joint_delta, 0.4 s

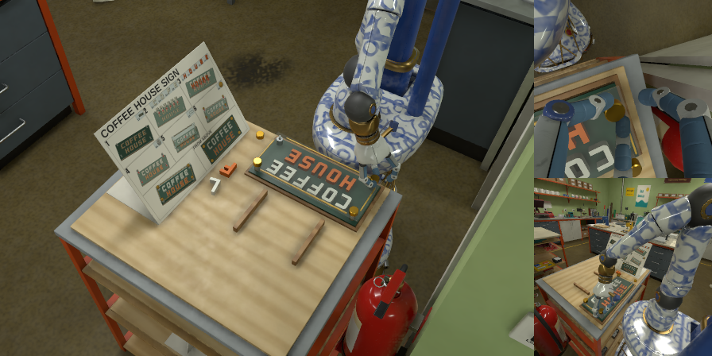R joints 51 -5 69 137 32 49 -48, 300 181 82, -10 32 -94, 73 67 16, 30, tips 0 -20 146, 25 14 146, -18 10 147. Torso joints 484. Base. Camera 1220 398 1209, -53 -33 -79, -54 84 1

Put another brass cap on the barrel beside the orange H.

R500522512505482476518485t500509496i500500500m509487494 B500500500
